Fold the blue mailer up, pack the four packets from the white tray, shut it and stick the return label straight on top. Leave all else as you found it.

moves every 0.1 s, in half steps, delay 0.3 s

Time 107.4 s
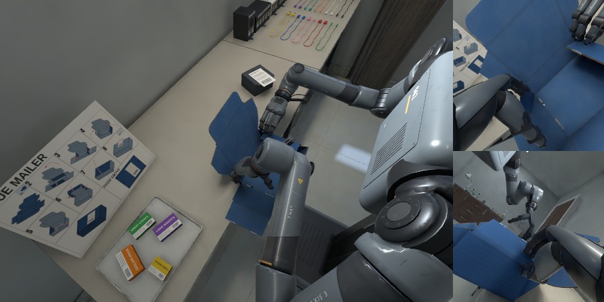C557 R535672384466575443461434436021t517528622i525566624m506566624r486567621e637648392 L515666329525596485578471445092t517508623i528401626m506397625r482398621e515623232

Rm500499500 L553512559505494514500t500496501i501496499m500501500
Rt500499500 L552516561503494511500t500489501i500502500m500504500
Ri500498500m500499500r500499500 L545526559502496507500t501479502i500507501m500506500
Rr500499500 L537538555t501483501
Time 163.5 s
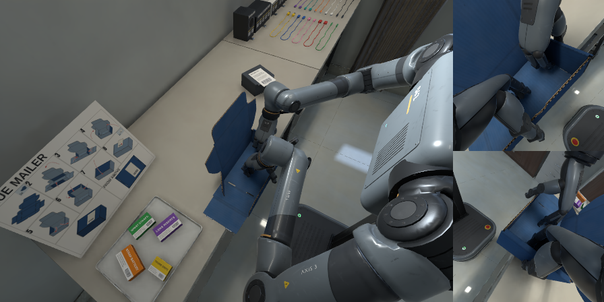C557 R533686379514597522450526417018t517537622i526571625m506571625r485569621e621636412 L525684343526594479567467434079t517502624i528406627m506407625r483407621e515633247

R496490507512502493500
R496488507515500491500 L497540481
R498488508515500491500
R497490510515502491500 L495540478
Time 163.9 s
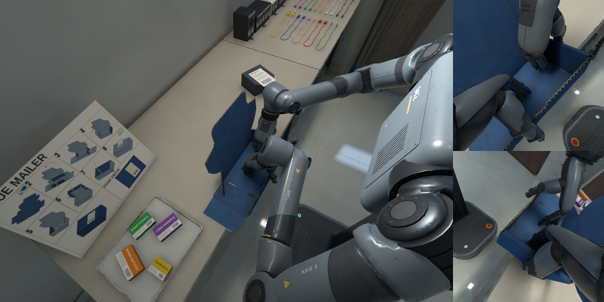C557 R533686379515596524451528418018t517537622i526571625m506571625r485569621e620636412 L525684343526594479567467434079t517502624i528406627m506407625r483407621e515633247

R497492510515502489500 L495540478
R499492510517500490500 L493540478
R499492512517500490500
L494540476
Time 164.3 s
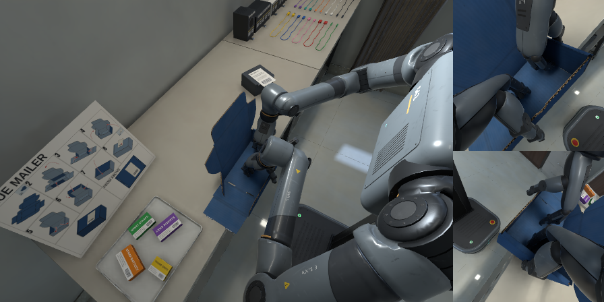C557 R533685379519594530452535420018t517536622i526571625m506571625r485569621e617635412 L525684343526594479567467434079t517502624i528406627m506406625r483407621e515633246

hold
R499496512512502493500 Lt500499500
L492542477
hold
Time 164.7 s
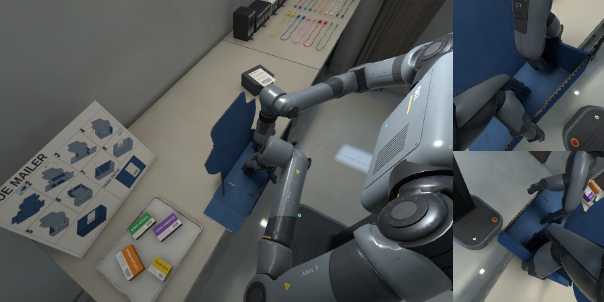C557 R533685379521592533453540421019t517537622i526572625m506572625r485570621e615635412 L525684343526594480567467433080t517502624i528405627m506406625r483407621e515632246

hold
R499500510502502499500 L493540478
R500502508493502504500 L495540480
R498504506490502508500 L495538480
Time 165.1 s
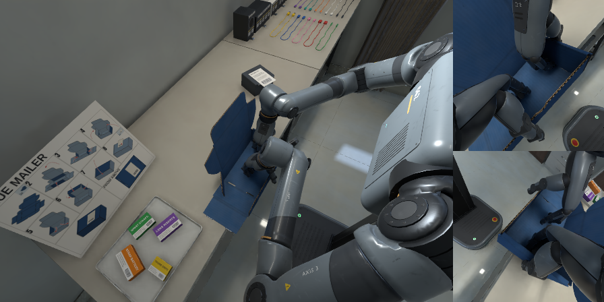C557 R533684379521592534453540421019t517537622i526572625m506572625r485570621e615635412 L525684343526594480566467433079t517501624i528405627m506406625r483407621e515632246

R497502503487504509500 L496534482
R498500501485504511500
R496504499482502512500 L496532482
R496506499480502511500
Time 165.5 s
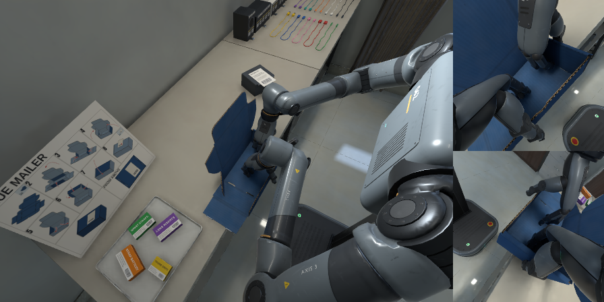C557 R533686379516596524450529418018t517537622i526571625m506571625r485569621e619636412 L525684343526594478567466434079t517501624i528405627m506406624r483407621e515633246

R496508499480500511500t505531484i498479493m500488496r500495498
R494512498480500511500
R495514497483502510500
R495516497488500507500
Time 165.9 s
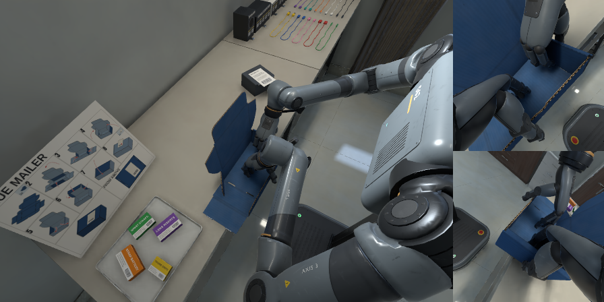C557 R533686379507599510447512416015t516536622i525568625m506569625r486568621e626636411 L525684343526594478567466434080t517501624i528405627m506405624r483407621e515633247

R493520494 L496530484t500502500m500497500r500495500
R491524494t505529486i498479493 L498524483
R491526494 L498518485
R495524495 L499510487t500501500i500496498
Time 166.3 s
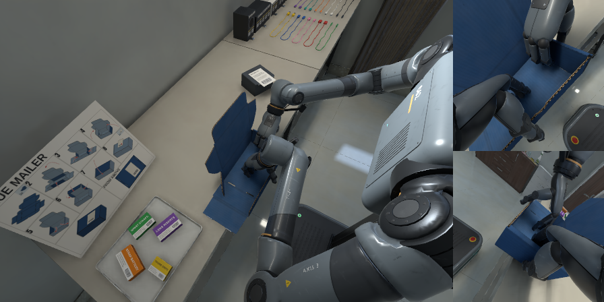C557 R533687379499600501447500415014t516537621i525567625m506568625r486567620e631636410 L525684343526594478567466435080t517501624i528404626m506405624r483407621e515633247

L503500490t500501500i500496497m500498501
R500524500 L503500495i500496497
R500524500499502498500 L501502498i500499497
Li500502498m500501500
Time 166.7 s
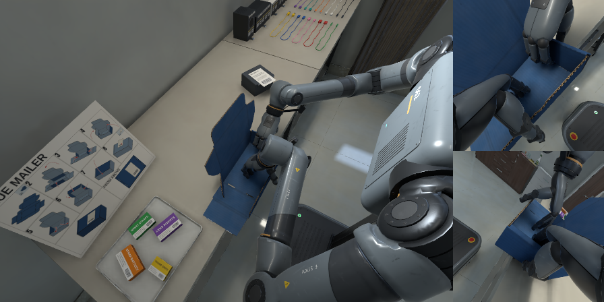C557 R532687379499600500447500415013t516537621i525566624m506567624r486567620e631637410 L525684341528593475568463436085t517504624i528401626m506402624r483403621e515633247

R496502501500500500500 L496502501500500500500i500503501
Li500503502
hold
Li500502501
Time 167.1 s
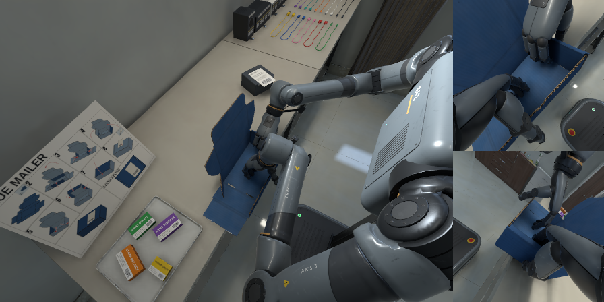C557 R532687379499600500447499415013t516537621i525567625m506568625r486567620e631637410 L526683341528592474568461437087t517504624i529400623m506402625r483403621e515633247

hold
L500500500
R502512499503500497500 L506476493499500498500
R505520497506502493500 L517442484497500497500
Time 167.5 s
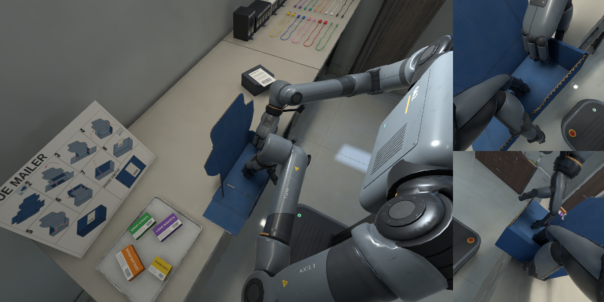C557 R532687379499600500447499415013t516538621i525567625m506568625r486568620e631637410 L526683341528592474568461437086t517504624i528402624m506402625r483403621e515633247

R505522497506502493500 L514448485
hold
R506522500 L498498499
R504522499
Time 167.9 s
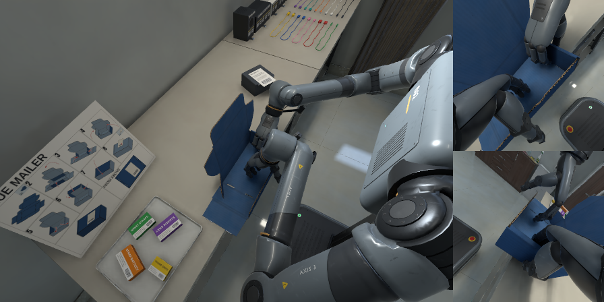C557 R532687379500600502446502416012t516538621i525566625m506567624r486567620e630637410 L528675339530592473567460438085t517504624i528403625m506402625r483403621e514632247

Li500502500m500501500
L482490499503508503500t500494500i499507500m500506500r501506500
L455474497510522509500t500489500i499512500m500512500r501511500
L444468494516528510500t500489500i499512500m500512500r501511500
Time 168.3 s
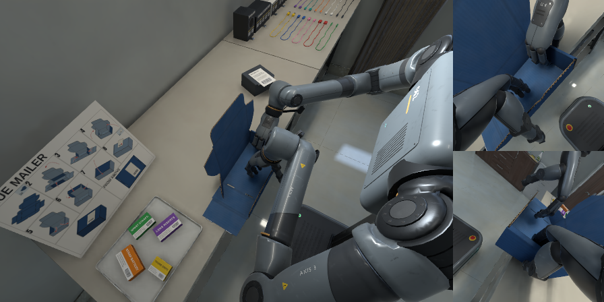C557 R532687379500600503446503416012t516538621i525566624m506567624r486567620e630637410 L528674338530591472567460438085t517504624i528403625m506402625r483403621e514631247

L442468491518530511500t500490500i499505500m500511500r501511500
L444476483516530510500t500497500i500505500m500505500r500505500
L446486478516530508500t500497500m500503500r500504500
L450494470517530506500t500497500
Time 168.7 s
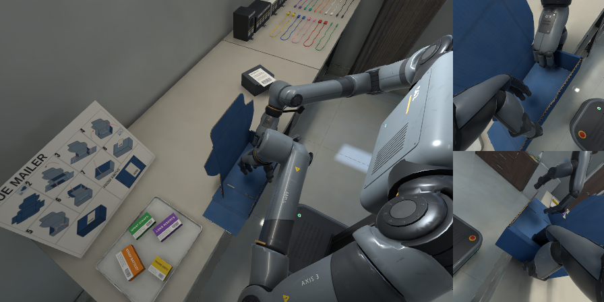C557 R532687379500600503446503416012t516538621i525566624m506567624r486567620e630637410 L519669337519595477558470424062t517494624i527415625m506414625r484414621e512626241

L453500465517532506500
L452504463517532506500i500503500m500502500
L452504461515532504500t500501500i500501500m500501500
L452506461516532502500t500497500i500502500m500501500
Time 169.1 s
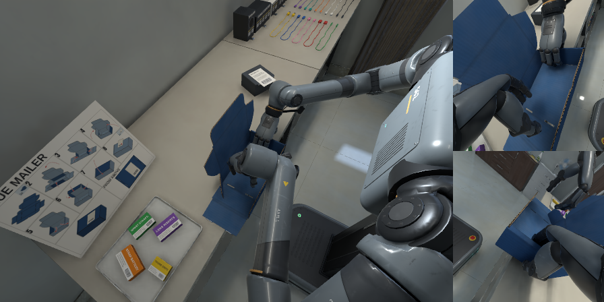C557 R532687379500600503446503416012t516538621i525566624m506567624r486567620e630637410 L508666332508599486540484410054t517489624i527418625m506418625r484419621e512616228

L454506463516532502500t500499500i500499500m500499500e506424469
L454508463515532500500
L451510465513534497500
L451512465513534497500
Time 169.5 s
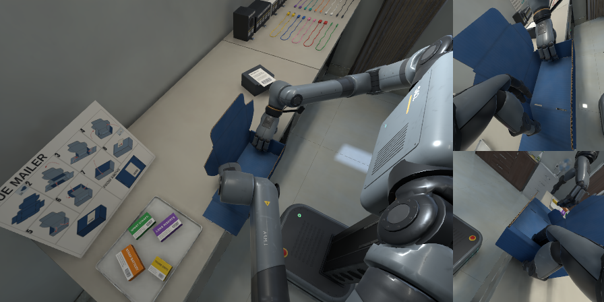C557 R532687379500600503446503416012t516538621i525566624m506567624r486567620e630637410 L498666323502600497516496401051t517488624i527420625m506419625r484419621e516601216

L451512465512534495500
L452516471510534494500
L454522480510536492500
L456536495506536491500
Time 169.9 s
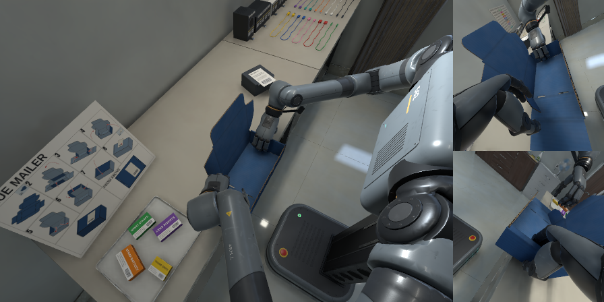C557 R532687379500600503446503416012t516538621i525566624m506567624r486567620e630637410 L486668314503600507488508401052t517487624i527419625m506419625r484419621e515589214

L456550511501534490500
L467556522496528491500
L486552529497522495500
L512540526498514499500
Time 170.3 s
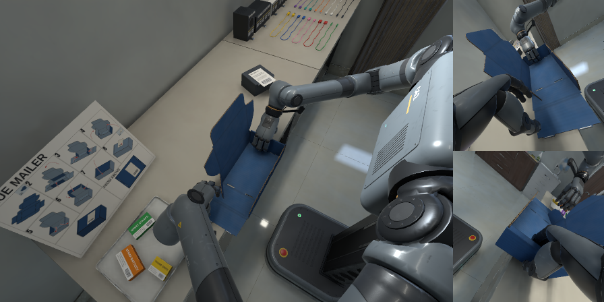C557 R532687379500600503446503416012t516538621i525566624m506567624r486567620e630637410 L478674312510599511467514407052t517487624i527419625m506419625r484419621e512597218

L532524519500506506500
L546510508503502513500
L556502500504502516500
L559500505504504516500
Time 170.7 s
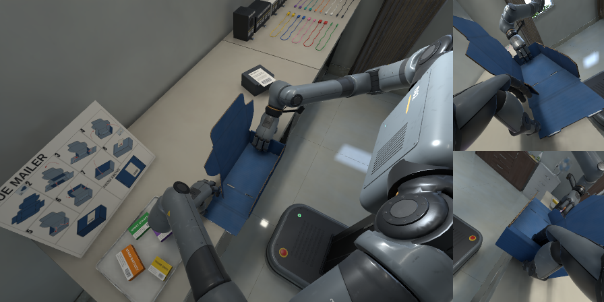C557 R532687379500600503446503416012t516538621i525566624m506567624r486567620e630637410 L477684317514599508454514412052t517487624i527419625m506419625r484419621e507609230

L559500518502506515500
L557500534499504512500
L549500544497502512500e494502509
L539504547497500512500e489508518
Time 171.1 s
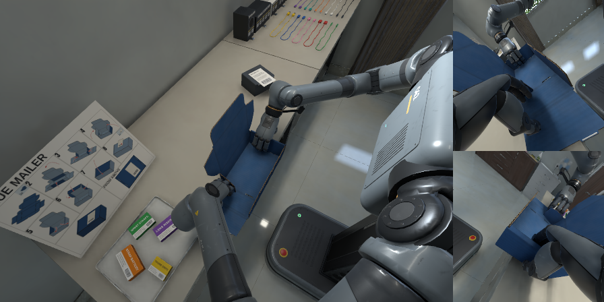C557 R532687379500600503446503416012t516538621i525566624m506567624r486567620e630637410 L491684319502599510450510414052t517487624i527419625m506419625r484419621e512606222

L529510549499500512500
L511512546502500509500
L492508537502500507500
L494492517503500503500
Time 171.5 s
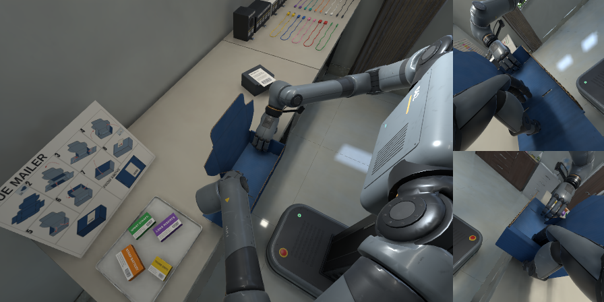C557 R532687379500600503446503416012t516538621i525566624m506567624r486567620e630637410 L500685329493599508449503414052t517487624i527419625m506419625r484419621e510609225

L508476494r500499499
L515464481503498503500
L512456478505498505500
L505454481506500510500r500499500
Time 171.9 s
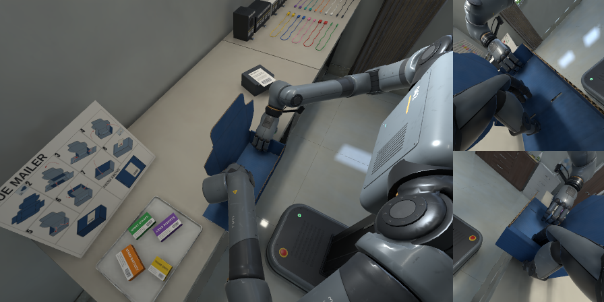C557 R532687379500600503446503416012t516538621i525566624m506567624r486567620e630637410 L500684333490599510448504414052t517487624i527419625m506419625r484419621e510611228

L498452485507502514500
L494458490506510516500r500500501
L490466497504518516500
L490480499503516511500
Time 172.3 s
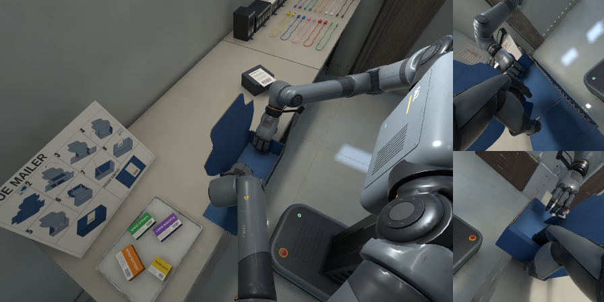C557 R532687379500600503446503416012t516538621i525566624m506567624r486567620e630637410 L502673329482597515448504415052t517487624i527419625m506419625r484418620e512601219

L494494500
L498500501
hold
hold
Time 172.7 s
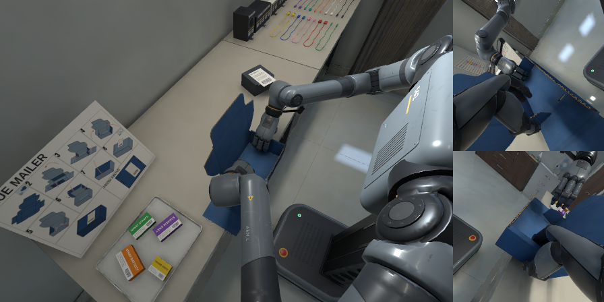C557 R532687379500600503446503416012t516538621i525566624m506567624r486567620e630637410 L501667328475595520440501420052t517487624i527419625m506419625r484419621e512597218

L495516505i500501500m500501500r500501500
L490530508t500496500i500505500m500505500r500505500
L487536509
L487534509t500495500i500505500m500505500r500505500
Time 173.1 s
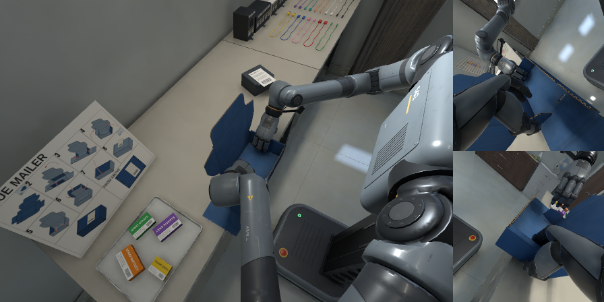C557 R532687379500600503446503416012t516538621i525566624m506567624r486567620e630637410 L500668328476595519440501420052t517487624i527419625m506419625r484419621e512598218

L490534508t500495500i500505500m500505500r500506500
L490534508i500505500m500505500
L489536510t500496500i500505500m500505500r501506500
L489534510t500495500i500505500m500505500r501506500
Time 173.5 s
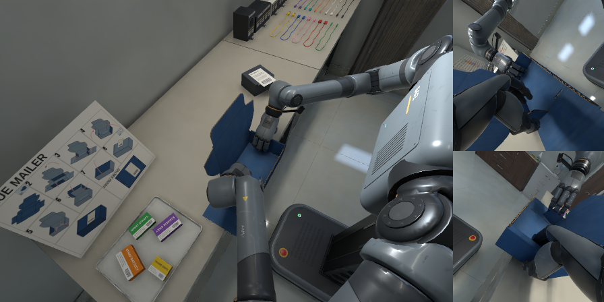C557 R532687379500600503446503416012t516538621i525566624m506567624r486567620e630637410 L498675330476595519440501420042t517483624i526425625m506424625r485424621e512602220

L492520506t500495500i500505500m500505500r501506500
Lt500495500i500505500m500505500r501506500
Lt499494500i500505500m500506500r501506500
Lt499494500i500505500m500506500r501506500
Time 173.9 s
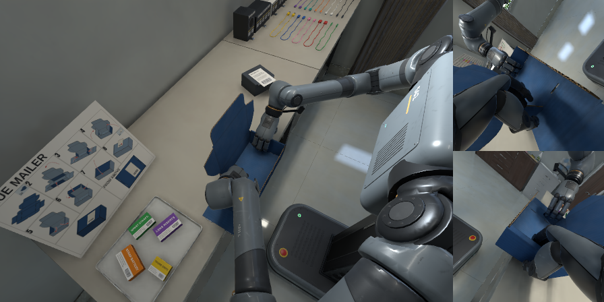C557 R532687379500600503446503416012t516538621i525566624m506567624r486567620e630637410 L496682332476595519440501420029t517477624i525432625m506431625r486433621e511608223

Lt500494500i500505500m500506500r501506500
Lt500494500i500505500m500506500r501506500
Lt500494500i500505500m500506500r501506499
Lt500494500i500505500m500506500r501506499
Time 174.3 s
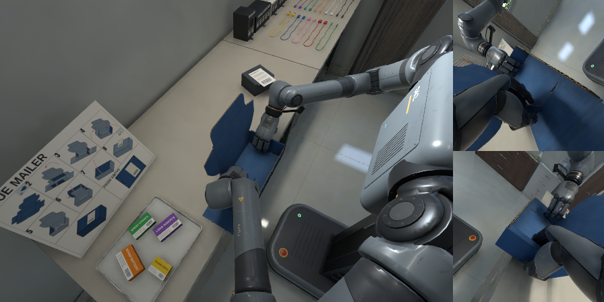C557 R532687379500600503446503416012t516538621i525566624m506567624r486567620e630637410 L496682332476595519440501420017t517471624i525437625m506437625r486439621e512608223

Lt500493500i499505500m500506500r500505500
Lt500493500i499506500m500505500r500501500
Lt500497499i500503500m500501499
Lt502486495i500506497m500504497r500504498
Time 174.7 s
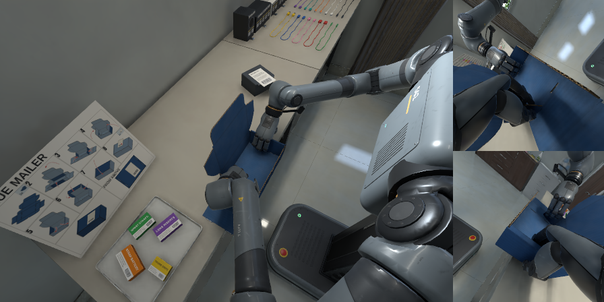C557 R532687379500600503446503416012t516538621i525566624m506567624r486567620e630637410 L496682332476595519440501420004t517465624i524443625m506445625r487446621e512608223

Lt503475489i499511494m500508495
L498502501500500500500t505468484i499515492m500511495r500506497
L498502499501500502500t504470485
L499504498502500507500i499516492m500511494
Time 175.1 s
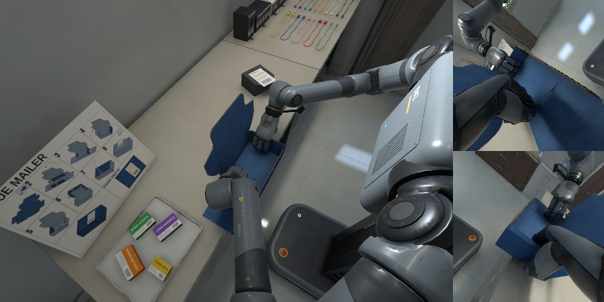C557 R532687379500600503446503416012t516538621i525566624m506567624r486567620e630637410 L497682332476595519440501420000t517461624i524447624m506446625r487446621e511608223

L501506496504500507500
L501506496504500507500
L501508496504498507500
L503510497504498507500
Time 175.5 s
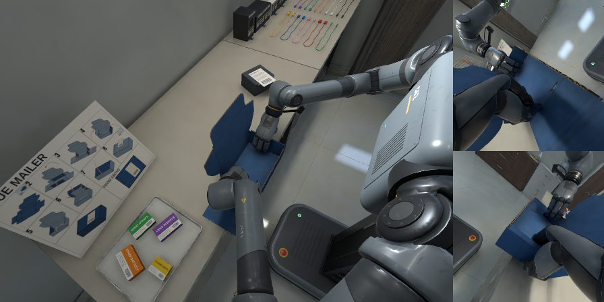C557 R532687379500600503446503416012t516538621i525566624m506567624r486567620e630637410 L497682332472594521440500420000t516460623i524447624m506446625r487446621e512608223

L503512497504500507500
L503514497505500505500
L503516497
L501520496499500502500
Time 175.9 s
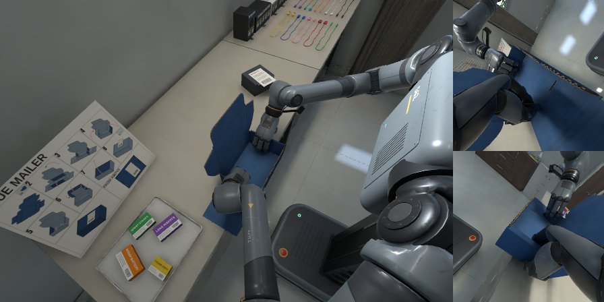C557 R532687379500600503446503416012t516538621i525566624m506567624r486567620e630637410 L497683332467591525440500420000t516460623i524447623m506446625r487446621e514608221

L501522496
L501526496t506469485i499515493m500510495r500504499
hold
R504522499
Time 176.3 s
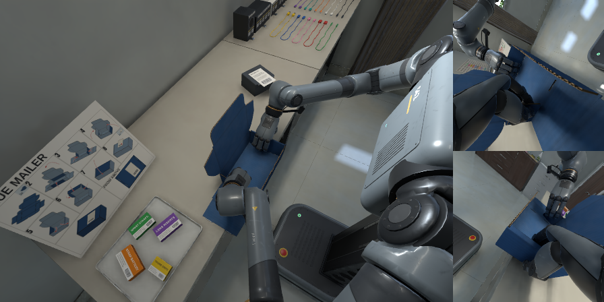C557 R532687379500600503446503416012t515538621i525566624m506567624r486567620e630637410 L497683332464589527440500420000t515460623i524447623m506447624r487447621e516609220

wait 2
R504518499t503515494i499490497m500495498r500498500
R504514499t500499500i500499500m500499500r500499500
R504510499i500501500m500501500r500501500
R504508499t500499500i500501500m500501500r500502500
R504506501t500499500i500502500m500502500r500502500
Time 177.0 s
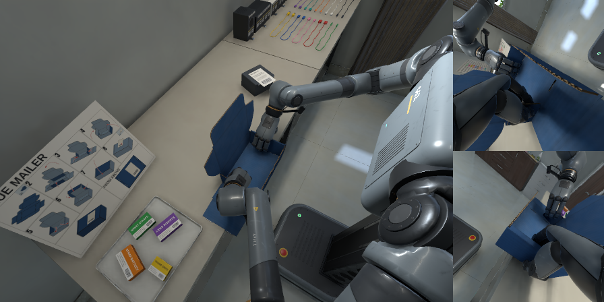C557 R532687379500600503446503416013t515538621i525566624m506568624r486568620e630637410 L497683332464589527440500420000t515460623i524447623m506447624r487447621e516610219

R502504501501500496500t500498500i500502500m500502500r500503500
R494498498508498492500t501491502i500505500m500505500r500505500
R487496495518496488500t501489502i500505500m500505500
R485494494522496487500t501490502m500504500
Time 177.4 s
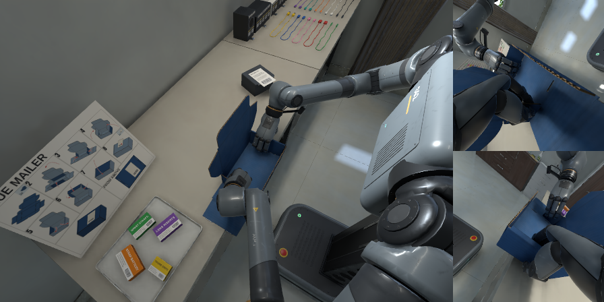C557 R532688378501600503446503416017t515536621i525569625m506569625r485569620e630637410 L498685331464590527440500420000t516460623i524447624m506447624r487447621e516610219

R487494493522496487500t501494501i500502500m500501500r500499500
R491496496520498487500m500499500r500498500
R495498497520500487500
R497500497522500487500t500499501i500499500
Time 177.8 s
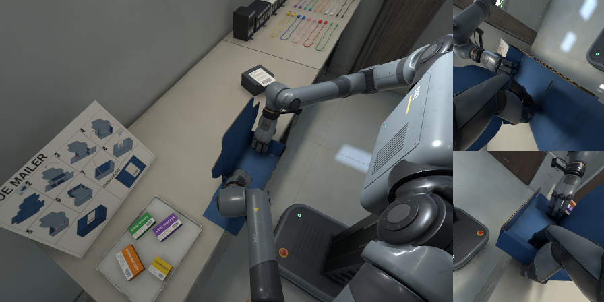C557 R531687378509599514449516416033t516526623i526575625m506575625r485574620e623636411 L498685331464589527439499420000t516460623i524447624m506447624r487447621e516610219

R497500497522500487500i500498500
R496500499t500499500m500498500
hold
Ri500498500
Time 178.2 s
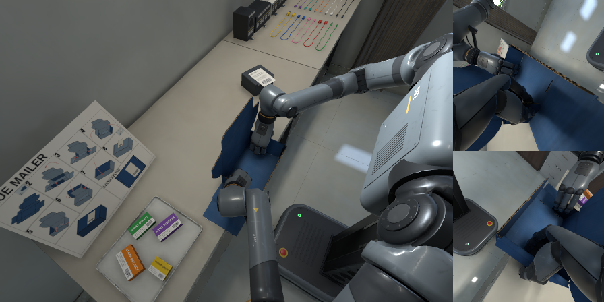C557 R531686377518594530452535420036t516523623i526575625m506575625r485572620e615635412 L498685331464589527439499420000t516460623i524447624m506447624r487447621e516610219

Rt501502500r500499500
Rt501507499i500496499m500497499r500496500
R498502499502500499500
R498504501496500501500t500507499i500495499m500497499r500496500 L497514497
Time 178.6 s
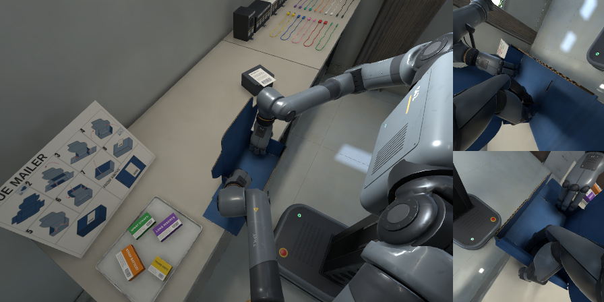C557 R530685377521592534453540422036t516522624i526574625m506574625r485572620e612635411 L498685331464589527439499420000t516460623i524447624m506447624r487447621e516610219

R496506501485498509500t500506499m500497500
R495508503480498513500t500507499i500496500m500498500 L497516497
R495508503478498513500t500507499i500496500m500498500r500498500
R497508503478498513500t500508498i500495499m500497499 L497518497t504470485i499517493r500504498
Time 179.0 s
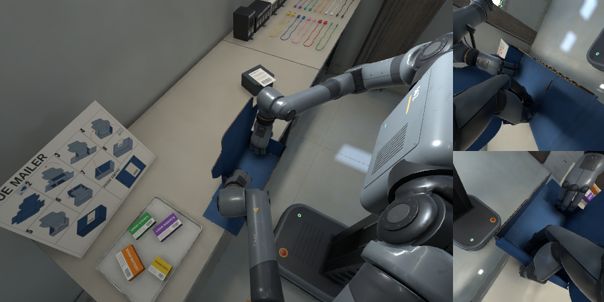C557 R530686377518594530452535420027t517527623i526570624m506571624r486568621e614635412 L498685331464589527439499420000t516460623i524447624m506447624r487447621e516610219

R497504503476500512500t500510498i500495499m500497499r500498500 L499520496
R497500503476500512500t501511497i500495499m500497499r500498500
R497500503478500513500t501512497i500495499m500498500
R497500503483500510500t501513497i500495499m500498500r500498500 L497520495
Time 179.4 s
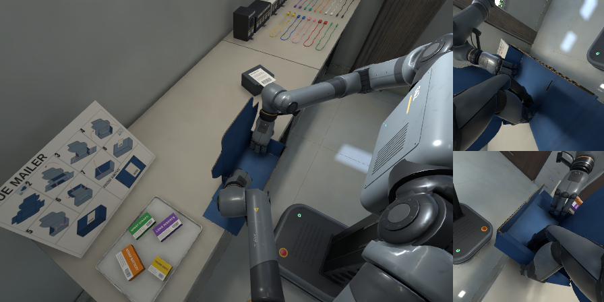C557 R530687377509598516451519415022t517529623i525567624m506568624r486566621e620636412 L498685331464589527439499420000t515460623i524447624m506447624r487447621e516610219

R496500501490500506500t500513497i500495499m500498500
Rt500511497
Rt499506499i500498500r500499500
Rt499503499i500501500m500501500
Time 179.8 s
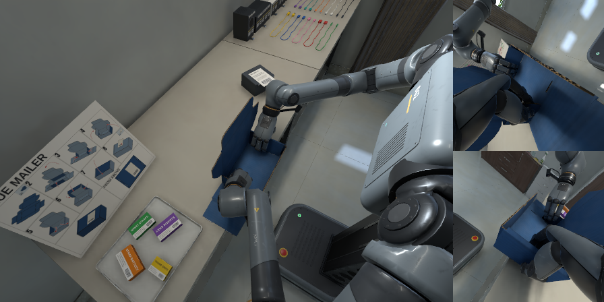C557 R530686378501600502450503413016t517532622i525564624m506566623r486564621e626636411 L498685331464589527440499420000t515460623i524447624m506447624r487447621e516610219

R495502497t500511497i500496499m500499500
R496504499501500498500t501518494i500492498m500497500
R496506499t501521493i499490497m500495499r500499500
R496506499501500498500t502520493r500498500
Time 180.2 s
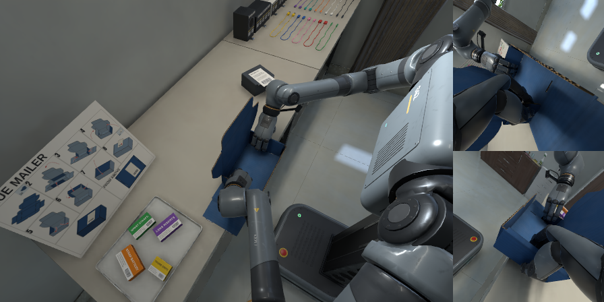C557 R530686378501600502450502414017t517531623i525565624m506565623r486564621e627636411 L498685331464589527440500420000t515460623i524447624m506447624r487447621e516610219

R495506497502500499500t502520493i500492498m500496499r500497500
R495506497i499492497
R495506497501498498500t502518493i499491497m500497499r500498500
R494506498501498498500t502519492i499490497m500496499r500498500
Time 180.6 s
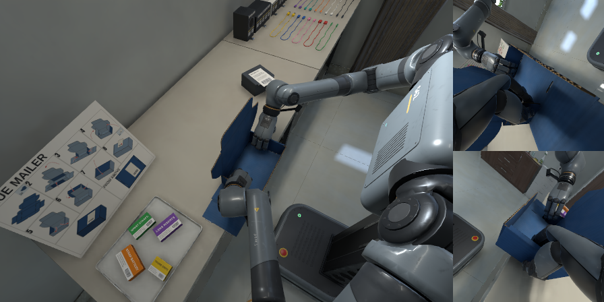C557 R531687379502600503450504414006t516538621i525559623m506561623r486562621e627636412 L498685331464589527440499420000t515460623i524446624m506447624r487448620e516610219

R494508498501500498500t502520492
Rt502521491i499488496m500495498r500498500
Rt503523491r500496499
Rt503523490i499487495m500494498r500495498
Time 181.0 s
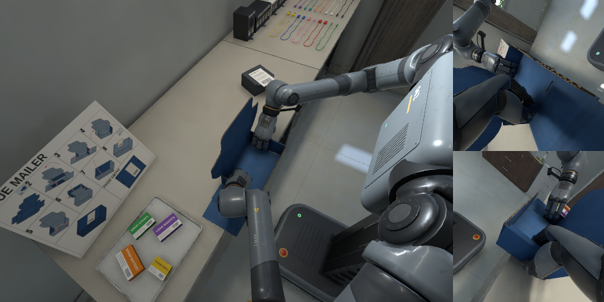C557 R531687379503600504450505414004t516539621i525559623m506560623r486560621e626636412 L498685331463589527440500420000t515460623i524447624m506447624r487448620e516610219

Rt503524489
Rt503525489
Rt503526488i499486494m500494497
hold
Rt504528487i499485494m500493497
hold
Rt504529486
R494510498502500499500
R494512498507500496500
R494512498510500494500
R496514501510500494500t504528486m500492496r500495498
R495518503508500494500
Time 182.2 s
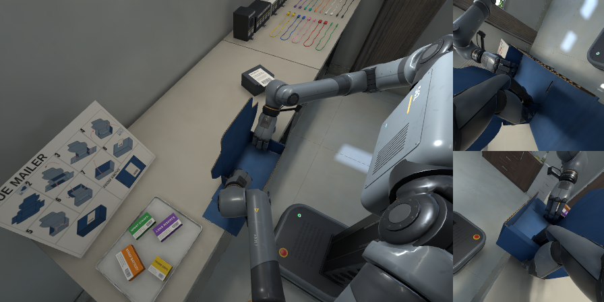C557 R531687379503600505450506414003t516539621i525559623m506559623r486559621e626636412 L498685331463589527440499420000t515460623i524447624m506447624r487448620e516610219

R495518503510500492500
R497520503t505530484i499484493m500494498r500496499
hold
R497518505503502497500
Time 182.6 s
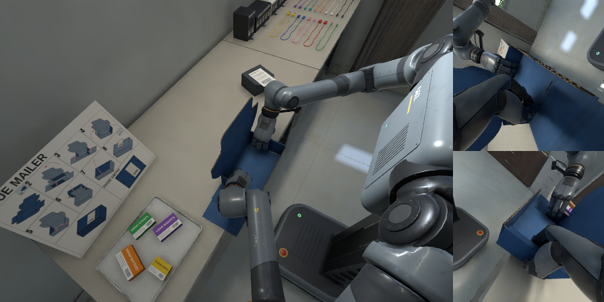C557 R531687379506599511451513414003t516539622i525558623m506559622r486559620e623635412 L498685331463589527440500420000t515460623i524447624m506447624r487447620e516610219

hold
hold
R498518506501500498500t505528486i499486494m500495498
R499518504t504521491i499490496m500497499r500497499
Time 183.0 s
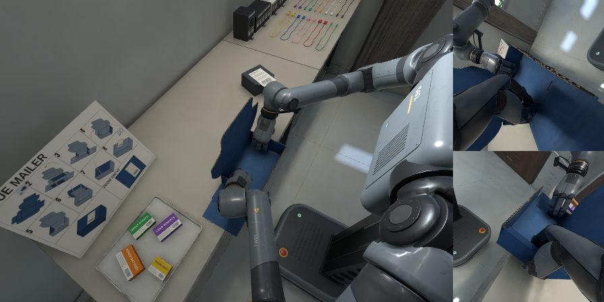C557 R531687379508599515451517415003t516539622i525558623m506559622r486558621e622635412 L498685331463589527440500420000t515460623i524447624m506447624r487447620e516610219

Rt503515494i499493498m500499500r500498499
R499516504t502512496i500495499
Rt501509497i500497499m500500501r500499500
R501516502t501508498i500498500m500501501r500499500 L499520498
R501514504t501507499r500500501
Rt501506499i500499500
